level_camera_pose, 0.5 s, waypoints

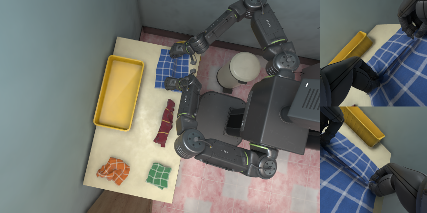R 85 983 363, -1 100 1, -98 -1 18, 0, tips 14 40 101, 19 48 105, 3 46 104, -11 43 102, -24 45 92. L 56 983 205, 0 100 0, 96 1 -28, 0, tips 12 -29 104, 17 -40 105, 5 -40 105, -11 -38 103, -23 -40 92. Base. Camera 995, 0 100 8, 100 0 0
R521746341499600501402499518000t500500500i500500500m500500500r500500500l500500500 L514746301500600500596501472000t500500500i500500500m500500500r500500500l500500500 B500500500

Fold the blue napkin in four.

R521747340500600500402500518000t502520489i497484494m500493497r500498500l501499500 L514747301500600500596500472000t504469485i499516492m499507496r500499500
